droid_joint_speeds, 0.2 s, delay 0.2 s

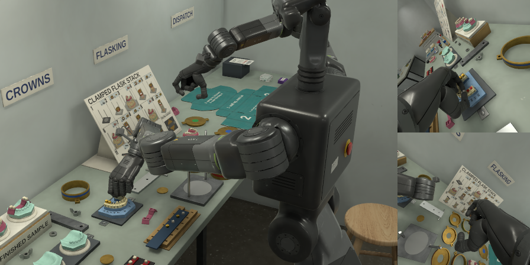R joints 127 53 -118 121 -105 66 -109, 454 -210 301, 0 0 -100, 100 0 0, 28, tips 16 17 107, 16 77 108, 6 43 74, -10 40 66, -21 39 60. L joints 70 -8 -90 41 46 -106 134, 546 58 43, 1 6 -100, -10 -99 -6, 0, tips 18 -35 106, 19 -55 108, 7 -43 71, -10 -40 63, -21 -39 57. Torso joints 382. Base. Camera -383 1159 944, 46 -78 -43, -86 -51 0

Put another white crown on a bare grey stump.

[0.00, 0.00, 0.00, 0.00, 0.00, 0.00, 0.00, 0.71, 0.000, 0.000, 0.000, 0.000, 0.000, 0.000, 0.000, 0.000, 0.000, 0.000, 0.000, 0.000, 0.000, 0.000, 0.000, 0.00, 0.00, 0.00, 0.00, 0.00, 0.00, 0.00, 1.00, 0.000, 0.000, 0.000, 0.000, 0.000, 0.000, 0.000, 0.000, 0.000, 0.000, 0.000, 0.000, 0.000, 0.000, 0.000, 0.000, 0.000, 0.000, 0.00]
